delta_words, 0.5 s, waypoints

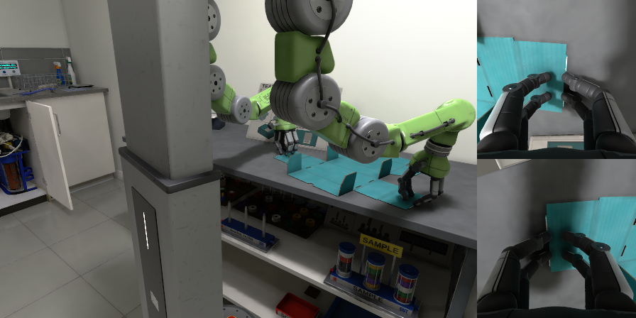R 514 404 788, -11 98 15, -58 -18 80, 15, tips 18 -16 146, 18 16 147, -18 16 146, -18 -16 147. L 205 404 1216, 11 98 -15, -57 19 80, 15, tips 19 15 146, 18 -16 147, -18 -16 146, -18 16 147. Base. Camera 421, 0 34 94, 100 0 0

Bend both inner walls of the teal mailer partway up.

R left 3 up 6 away 5 tipaway 0 open 1t500499501i500500500m500500500r500500500 L right 3 up 5 near 5 tipaway 0 open 1t500500501i500500500m500500500r500500500 B500500500
